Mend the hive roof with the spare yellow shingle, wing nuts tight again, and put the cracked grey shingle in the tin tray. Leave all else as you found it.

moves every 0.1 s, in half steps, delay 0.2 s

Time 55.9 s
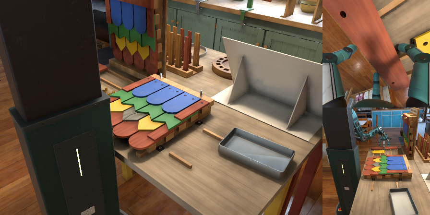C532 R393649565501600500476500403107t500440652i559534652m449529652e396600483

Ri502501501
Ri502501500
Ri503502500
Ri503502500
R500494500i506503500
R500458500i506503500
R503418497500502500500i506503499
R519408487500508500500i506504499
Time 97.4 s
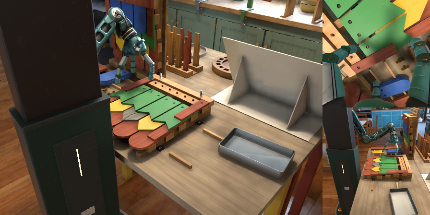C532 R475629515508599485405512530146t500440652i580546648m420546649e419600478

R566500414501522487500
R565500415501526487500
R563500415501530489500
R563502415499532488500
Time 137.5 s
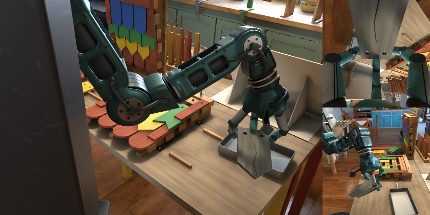C532 R556605401502594534419482556051t500449653i543525653m501500645e481572377

R508484554503464499500
R508484554503464499500
R510484555502464501500
R510482555501464498500
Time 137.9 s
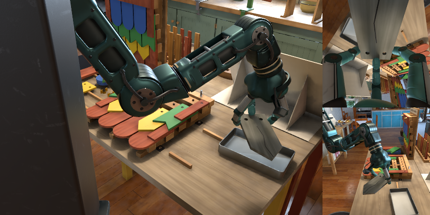C532 R557601413493594534407482531051t500449653i543525653m501500645e486569381

R509482557501464498500
R507484556503464499500
R507484556503464499500
R508482554503464499500
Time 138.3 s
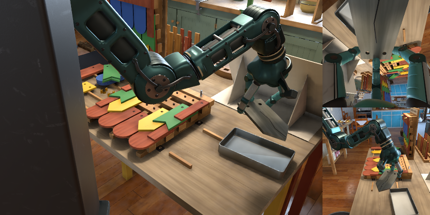C532 R559598425484594532402482505051t500449653i543525653m501500645e492564386

R509482557500464500500
R510484555500466500500
R506486545503472499500
R503490532503480499500
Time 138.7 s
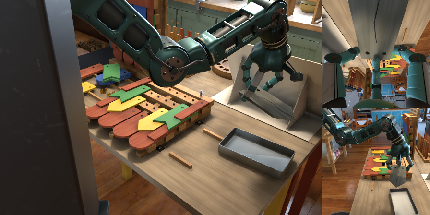C532 R561595437476593527404482479051t500449653i543525653m501500645e499556392

R501494516501490498500
hold
hold
hold
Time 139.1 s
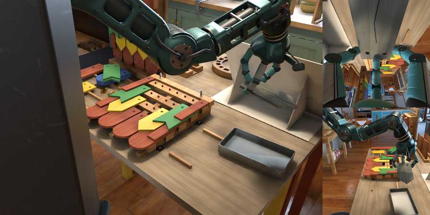C532 R561593441475593525406483470051t500449653i543525653m501500645e501554395

hold
R500502500
R500510500e500510500
R498524499e500524500
R498536499e500536500
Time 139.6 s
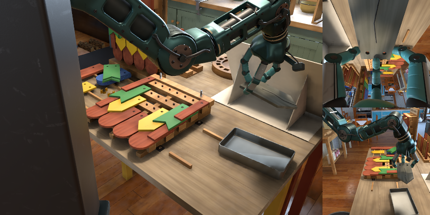C532 R561593441475593525406483470051t500449653i543525653m501500645e501554395

R500544500e500540500
R500548500e500542500
R500548500e500542500
R500544500e500542500
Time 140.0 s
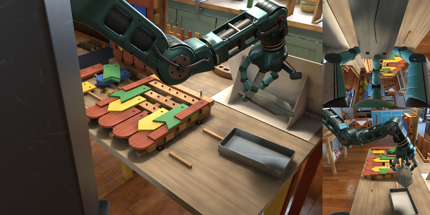C532 R561602441475593525406483470051t500449653i543525653m501500645e501563394

R500540500e500540500
R500536500e502538501
R500536500e502538501
R500538500e500540500
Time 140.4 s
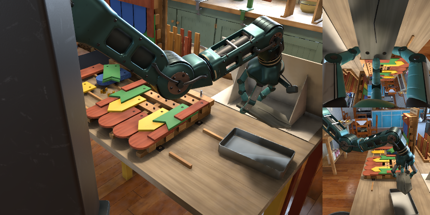C532 R561611441475593525406483470051t500449653i543525653m501500645e501571394

R500538500e500540500
R500538500e500540500
R500538500e500540500
R500538500e500540500
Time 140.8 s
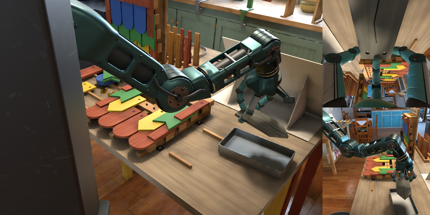C532 R561620441475593525406483470051t500449653i543525653m501500645e501580394

R500540500e500540500
R500538500e500540500
R498540499e500540500
R500538500e500540500
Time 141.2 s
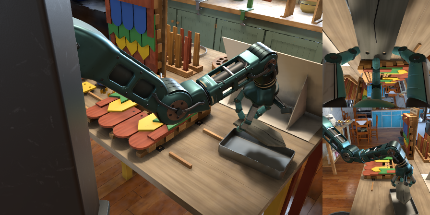C532 R561628441475593525406483470051t500449653i543525653m501500645e501588394

R500530500e502538501
R500518500e504530502
hold
hold
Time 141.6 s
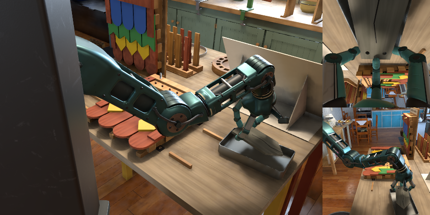C532 R561635441475593525406483470051t500449653i543525653m501500645e501596395

hold
hold
hold
hold
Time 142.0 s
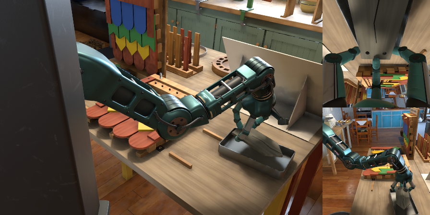C532 R561635441475593525406483470051t500449653i543525653m501500645e501596395

hold
R500522500502500501500
R501542498501500503500
R501546498
R502536501
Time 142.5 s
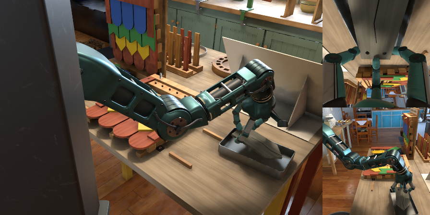C532 R561640441474593526406482470051t500449653i543525653m501500645e501597394

R500528500
R500522500
R500512500
hold
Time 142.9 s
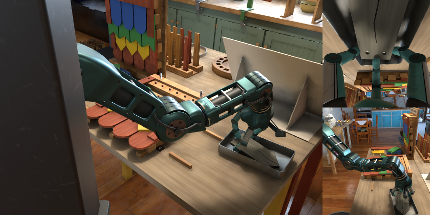C532 R561646441473593526406482470051t500449653i543525653m501500645e500597394

hold
Rt500490500i506504500m492505506
Rt500483499i511506500m493504502
Rt500478498i514508499m492505503
Rt500479497i514508499m492505502
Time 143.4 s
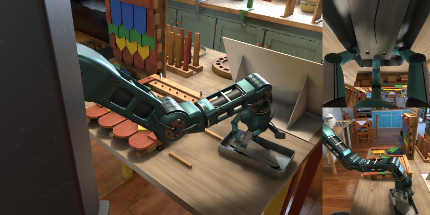C532 R561647441474593526406482470054t500447653i544525653m498501648e500598394

Rt500478497i514508499m490506504
Rt500478497i514508499m490506504
Ri514508499m490506503
Ri514508499m490505502
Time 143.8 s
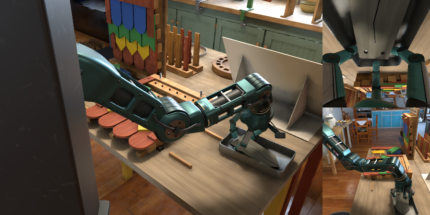C532 R561647441473593525406482470063t500442653i541524654m488507651e500597394

Rt500481496m491505501
hold
hold
R499500502
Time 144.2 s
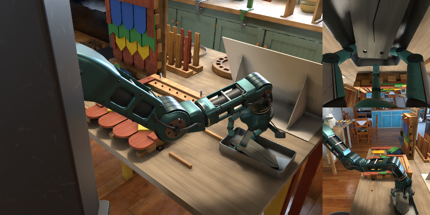C532 R561647441473593525407481470072t500440653i539523654m477513653e501597394

R499492502e495494496
R501480503e495480496
R502468501e497468497
R500456500t500515502i511507499m489506501e497464497
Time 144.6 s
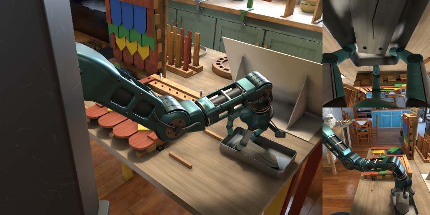C532 R561645441473593525406481470078t500434652i541524654m475514653e500595394

R500446500t500520501i512507499e499460497
R500450500503500499500t500522500i513508499m490506501e501458498
R500454500t500509500i504503499m490506500e501458498
R500458500t500496501i498499500m490506500e500458500
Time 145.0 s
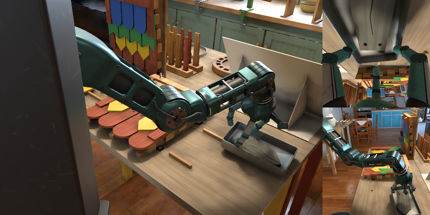C532 R561635441474593526406482470084t500446653i552530653m467519654e500586394

R500460500t500491500i495497500m490506499e500458500
R500458500t500492500m491505499e500458500
R498458499m491505498e500458500
R498458499t500498500e500456500
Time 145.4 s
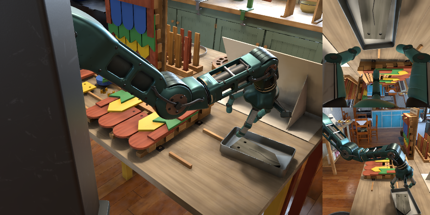C532 R561626441474593526406482470093t500445653i552530653m456525654e500577394

R498458499e500454500
R500456500e502454501
R500456500e502456501
R500456500e502456501
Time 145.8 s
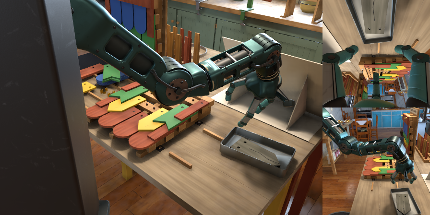C532 R561617441474593526406482470100t500443653i551529653m449529652e500568394

R500456500e500456500
R500460500e500456500
R500470500e500458500
R500482500e500472500
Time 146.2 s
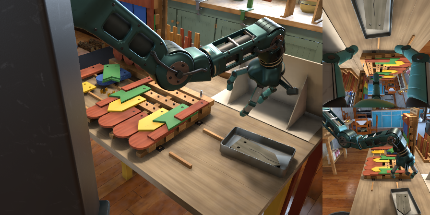C532 R561608441474593526406482470100t500443653i550529653m449530652e500559394

hold
hold
hold
hold
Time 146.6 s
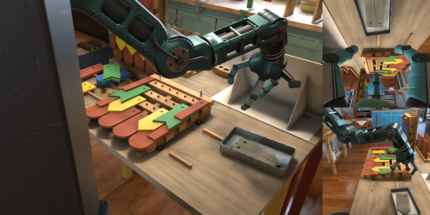C532 R561605441474593526406482470100t500443653i550529653m449530652e500555393

R461498498
R424498498
R404500498
R407498497
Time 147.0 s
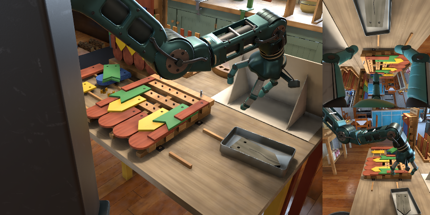C532 R556605441474593526406482470100t500443653i550529653m449530652e494561392

R420500496
R442500498
R470500499
hold
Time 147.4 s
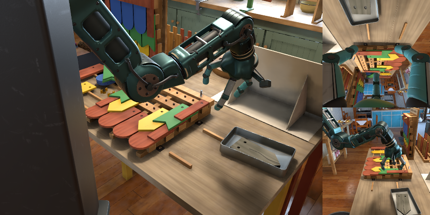C532 R539604440475593527406483470100t500443653i550529653m449530652e481570389

R500500500
hold
B500500501
B505500505
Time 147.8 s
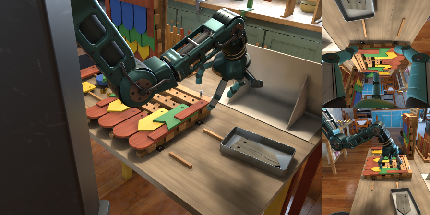C532 R536605440474593526406482470100t500443653i550529653m449530652e481570389

B515500514
B526500522
R497502512 B536500525
B545500533
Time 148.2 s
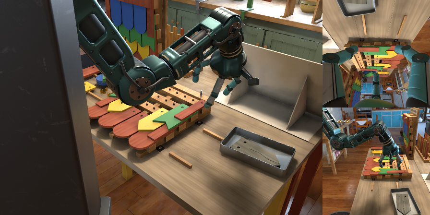C532 R532604447472593526408482465100t500443653i550529653m449530652e478570397

B553501542
B559501551
R497500501 B564502557
B567502562
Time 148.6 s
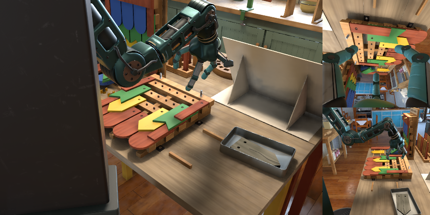C532 R516604479469593521413482454100t500443653i550529653m449530652e468570422

B568502565
B568503566
B566503566
R497498497 B563502562
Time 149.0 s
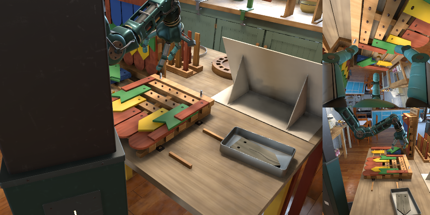C532 R486605518466593515423482439100t500443653i550529653m449530652e450570454

B558502557
B551502553
B543501545
R502498495500500500500 B533500533
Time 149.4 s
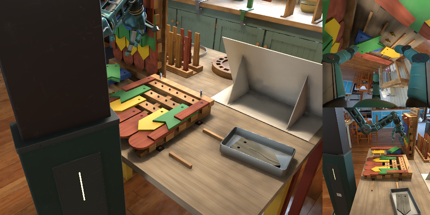C532 R451605549464593509435482426100t500443653i550529653m449530652e428570478

B522500524
R507496494 B512500515
hold
hold
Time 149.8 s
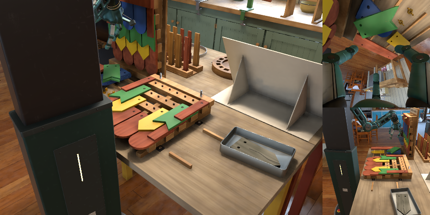C532 R432605562464593505442482420100t500443653i550529653m449530652e418570487

R503500497
hold
hold
hold
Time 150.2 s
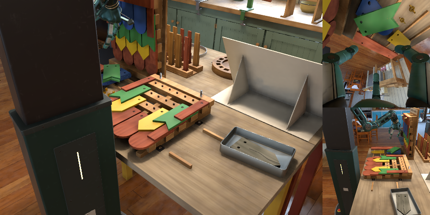C532 R433604561463593505442482420100t500443653i550529653m449530652e418570487

hold
hold
hold
R486506483495514498500
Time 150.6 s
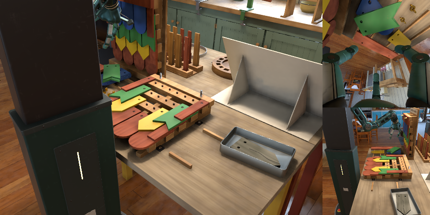C532 R432605562463593505443482420100t500443653i550529653m449530652e418570487

R469514466488528492500
R460518458486534492500
R462516458486534492500
R465516457486532492500
